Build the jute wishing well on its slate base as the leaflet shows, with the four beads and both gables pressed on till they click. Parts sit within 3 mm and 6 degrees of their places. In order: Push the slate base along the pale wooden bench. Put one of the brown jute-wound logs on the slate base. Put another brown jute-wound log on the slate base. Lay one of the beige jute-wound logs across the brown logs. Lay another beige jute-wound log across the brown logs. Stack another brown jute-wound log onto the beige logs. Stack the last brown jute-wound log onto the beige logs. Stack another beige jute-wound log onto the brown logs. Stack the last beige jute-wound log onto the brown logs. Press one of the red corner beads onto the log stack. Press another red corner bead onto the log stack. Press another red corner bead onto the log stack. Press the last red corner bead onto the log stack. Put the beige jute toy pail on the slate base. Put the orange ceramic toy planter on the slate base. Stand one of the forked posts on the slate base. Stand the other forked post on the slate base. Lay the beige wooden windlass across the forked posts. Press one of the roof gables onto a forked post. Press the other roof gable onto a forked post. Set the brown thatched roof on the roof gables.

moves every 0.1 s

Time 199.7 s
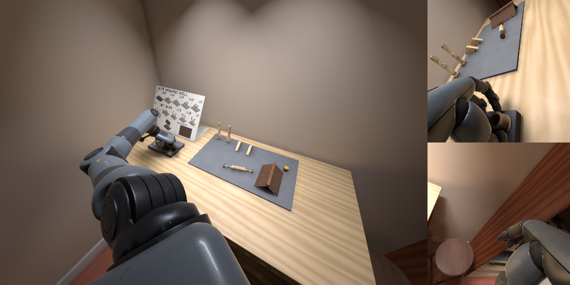C539 R636566229499600500587501550096t517487622i529606623m506607625r482607621e590563141 L435644405501600500400501493017t517477608i526431609m506456575r487460567e418580321 E560539

L500493500e497493500
L501485499
L509479498500497500500
L519477496500494500500
L536484492500489500500
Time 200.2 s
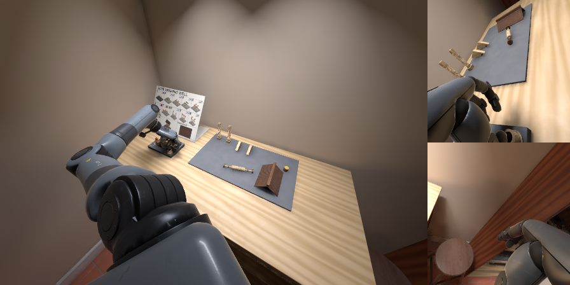C539 R636566229499600500587501550096t517487622i529606623m506607625r482607621e590563141 L439636404501600500401501489017t517477608i526431609m506456575r487460567e414576317 E560539

L551492488500483500500
L560497486500481500500
L563498486500481500500e495509485
L564499486500480499500
L566499487500480499500
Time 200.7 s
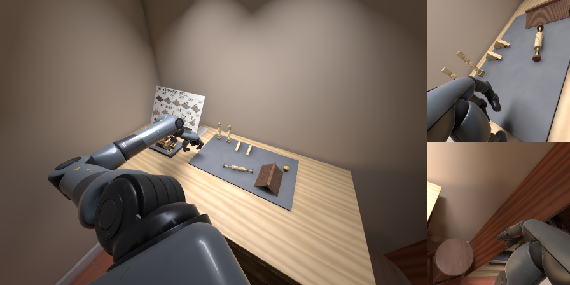C539 R636566229499600500587501550096t517487622i529606623m506607625r482607621e590563142 L473633395500600499412499452017t517477608i526431609m506456575r487460567e409578308 E560539

L566499487500481499500
L566498487501481499500
L566498487501480500500
L566499487501480500500
L566499488501480499500
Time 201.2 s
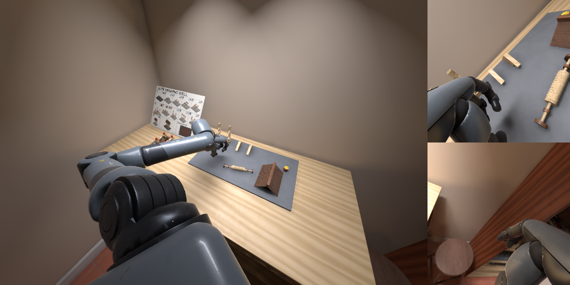C539 R636566229499600500587501550096t517487622i529606623m506607625r482607621e590563142 L509632388500600499435499424017t517477608i526431609m506456575r487460567e416581318 E560539

L566498488501480499500
L566498488500480499500
L565498488500480499500
L565499488500481500500
L565499487500481500500
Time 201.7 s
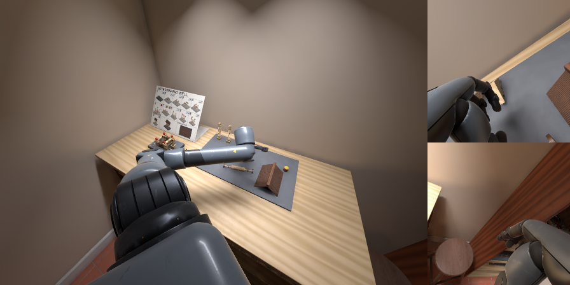C539 R636566229499600500587501550096t517487622i529606623m506607625r482607621e590563141 L544632381500600499467499406017t517477608i526431609m506456575r487460567e444593334 E560539

L566498487501480499500
L566497487501481499500
L567497486500481500500
L566498486500481500500
L560500488501483499500
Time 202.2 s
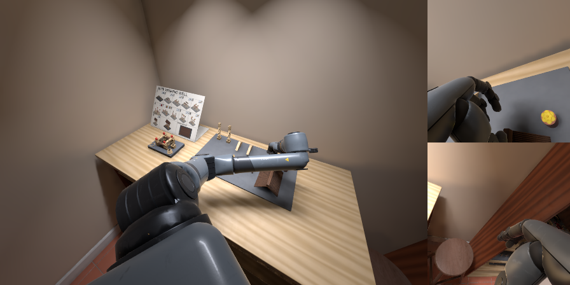C539 R636566229499600500587501550096t517487622i529606623m506607625r482607621e589563141 L579631374500600500503500400017t517477608i526431609m506456575r487460567e487600336 E560539

L551503490501486499500
L533510493500491499500
R499499501 L514515497500496499500
L502512501
hold
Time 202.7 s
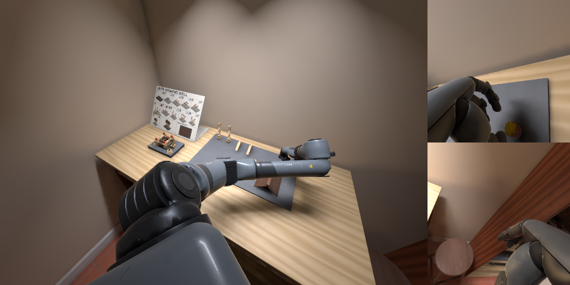C539 R636566229499600500587501550096t517487622i529606623m506607625r482607621e590563142 L592636371501600500515500401017t517477608i526431609m506456575r487460567e506599330 E560539

L499501501500500500500
hold
L500500499
R500500499 L501501499t500502500i500497500
L500507499t500503500
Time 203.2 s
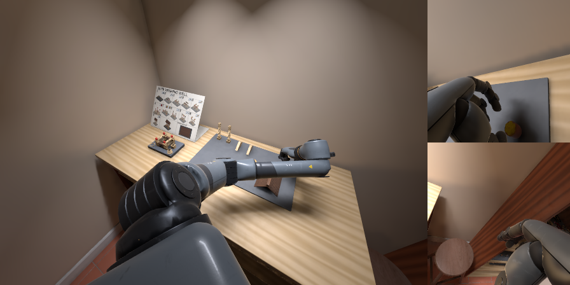C539 R636566229499600500587501550096t517487622i529606623m506607625r482607621e590563142 L592636371501600500515500401019t517478608i526429609m506456575r487460567e506599330 E560539

L500514499
L499519500
L500519500
L500516500
L500512500
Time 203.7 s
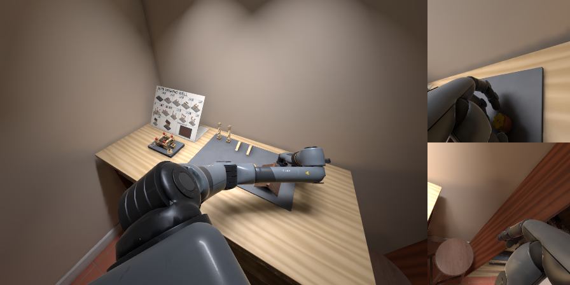C539 R636566229499600500587501550096t517487622i529606623m506607625r482607621e590563141 L592645371501600500515500401021t517480608i526428609m506456575r487460567e506601328 E560539

L500507499
hold
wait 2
L499499501t500495500i499505500
hold
Li499505500
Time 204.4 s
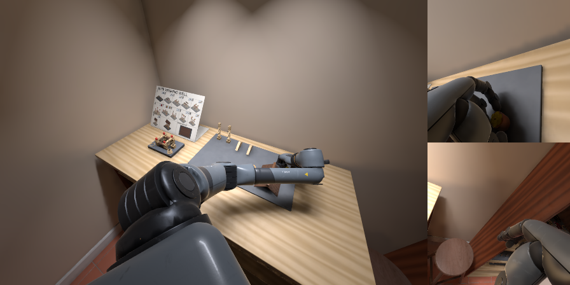C539 R636566229499600500587501550096t517487622i529606623m506607625r482607621e590563141 L592646371501600500515500401016t517477608i526431609m506456575r487460567e505602327 E560539

Li499505500
Lt500499500i499505500
Lt500498500i499505500
Lt500497500i499506500
Lt500500499i500501499
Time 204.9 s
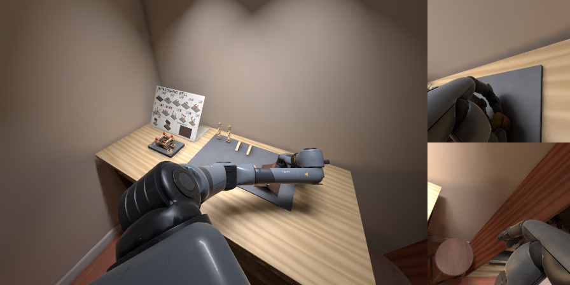C539 R636566229499600500587501550096t517487622i529606623m506607625r482607621e590563142 L592646371501600500515500401011t517474608i525438610m506456575r487460567e505602327 E560539

Lt501498498i500503498m500500499r500500499
Lt501495498i500504497m500500497r500500497
hold
Lt501495499i500506498m500500497r500500497
Lt501495498m500500497r500500497
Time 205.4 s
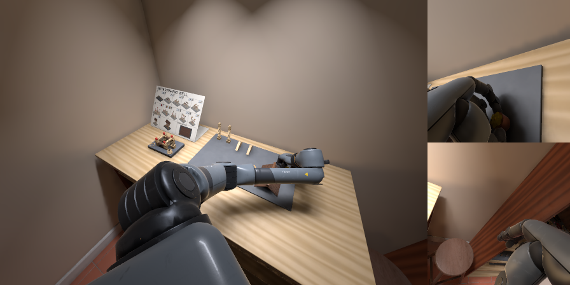C539 R636566229499600500587501550096t517487622i529606623m506607625r482607621e590563141 L592646371501600500515500401009t517473608i525438609m506456572r487460564e505602327 E560539

Li500507497m500500497r500500497
Lm500500497r500500497
L500495500
L500487500m500500497r500499497
L498475500e498493508
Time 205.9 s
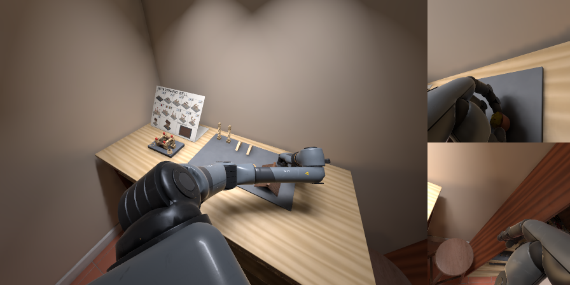C539 R636566229499600500587501550096t517487622i529606623m506607625r482607621e590563141 L592644371501600500515500401009t517472607i525438609m506456568r487460559e505601328 E560539

L495462501
L481460506500499500500m500500497r500499498
L462470511
R499500501 L446482516
R498499502 L438491519
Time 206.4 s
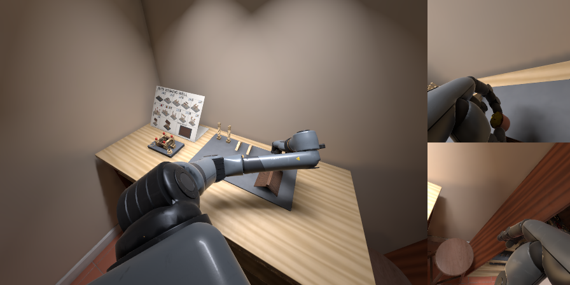C539 R636566229499600500587501550096t517487622i529606623m506607625r482607621e589563142 L580628374501600500516500401009t517472607i525438609m506456564r487458557e492600335 E560539

L436496518500499501500e441502508
L435497517e440498505
R501500498 L437496516500499501500
L437496515
R500500499 L436496516500499500500
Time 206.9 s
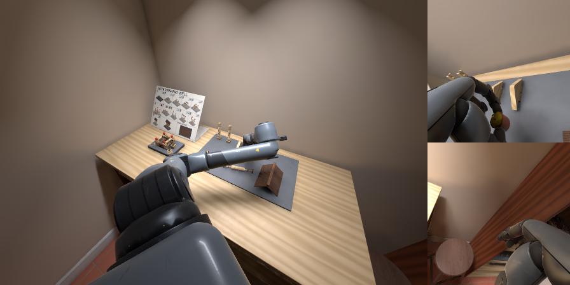C539 R636566229499600500587501550096t517487622i529606623m506607625r482607621e590563142 L543625385501600501517501401009t517472607i525438609m506456564r487458556e461600336 E560539

L436496516
L436495516500498501500
L436495516
L437496516e457491477
L437496516e461491475
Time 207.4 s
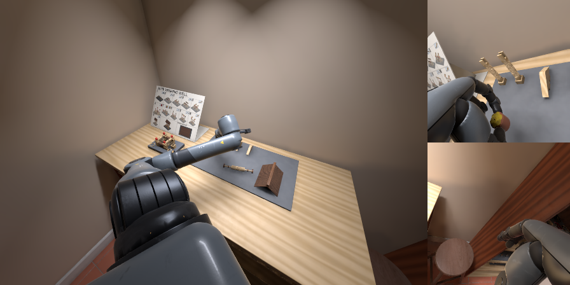C539 R636566229499600500587501550096t517487622i529606623m506607625r482607621e590563141 L508623394501600501519500402009t517472607i525438609m506456564r487458556e434596326 E560539

L437495516500499500500e467493474
L437496515500498500500e472495474
L437496515
L436496516500499501500
L436496516
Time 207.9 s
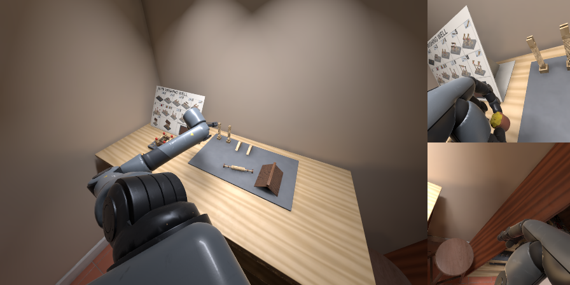C539 R636566229499600500587501550096t517487622i529606623m506607625r482607621e590563141 L474621403501600500520500402009t517472607i525438609m506456564r487458556e419593312 E560539

L436496516500499500500
L437495515500498500500e486492485
L437495515e488490489
L437495516e491491492
L437496516501499501500e493491496
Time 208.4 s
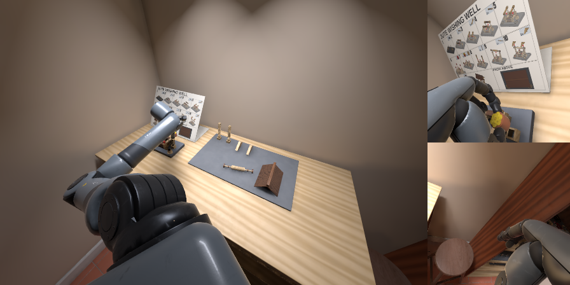C539 R636566229499600500587501550096t517487622i529606623m506607625r482607621e590563141 L443618411501600500522500402009t517472607i525438609m506456564r487458556e412589305 E560539

L437496515
L436496515500499500500
L440505515500499500500
L448521513
L462537509501499501500
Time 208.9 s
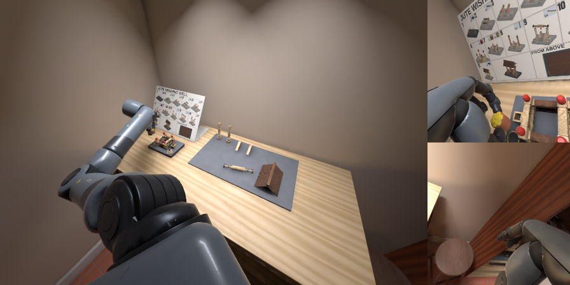C539 R636566229499600500587501550096t517487622i529606623m506607625r482607621e590563142 L407621421502600500523500403008t517472607i525438609m506456564r487458556e411585307 E560539

L480548505
L494546502
L500534500
L502520499
L502509499
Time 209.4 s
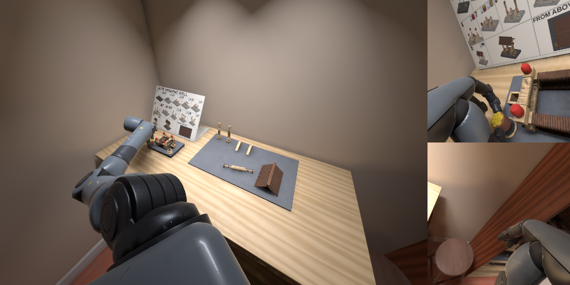C539 R636566229499600500587501550096t517487622i529606623m506607625r482607621e590563141 L401641422501600501524500403008t517472607i525438609m506456564r487458556e415591308 E560539

L501502500
hold
hold
L500500500
L499501499
L499503499
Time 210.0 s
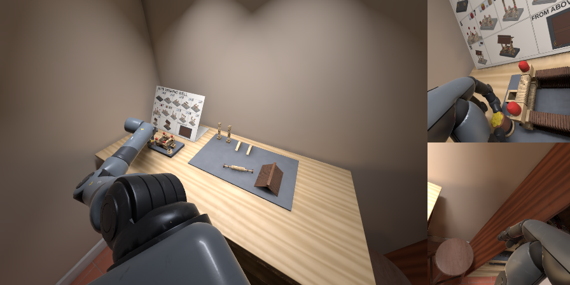C539 R636566229499600500587501550096t517487622i529606623m506607625r482607621e590563141 L401641422501600501524501403008t517472607i525438609m506456564r487458556e415591308 E560539

L499505500
L500505500
L500504500
L500503500
hold
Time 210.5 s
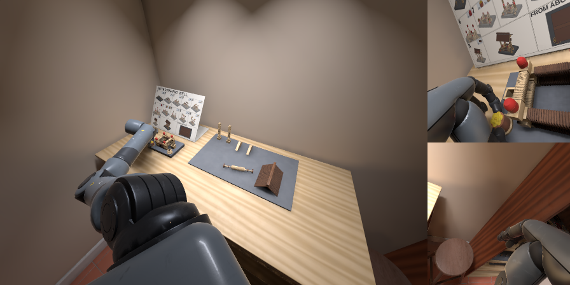C539 R636566229499600500587501550096t517487622i529606623m506607625r482607621e590563142 L401643422501600501524501403008t517472607i525438609m506456564r487458556e416592308 E560539

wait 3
Lt501497499i500505497m500499500r500499500
Lt500499500i500502499
Lt500501500i500499500m500501500r500501500
Lt500502500m500501500r500501500
Li500498500
